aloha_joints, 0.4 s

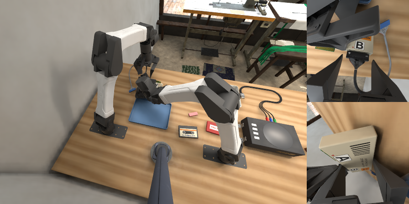R joints 67 34 102 -8 117 -46, 367 147 39, 70 47 -54, -64 8 -76, 70. L joints 17 30 73 75 90 10, 411 187 88, 3 0 -100, 12 99 0, 75. Camera -93 15 630, 51 12 -85, 23 -97 0
[0.294, 0.527, 1.281, 1.306, 1.579, 0.173, 1.00, 1.165, 0.592, 1.773, -0.147, 2.041, -0.802, 0.93]

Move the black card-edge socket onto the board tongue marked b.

[0.201, 0.466, 1.254, 1.359, 1.579, 0.072, 1.00, 1.104, 0.581, 1.705, -0.003, 1.875, -0.766, 0.79]
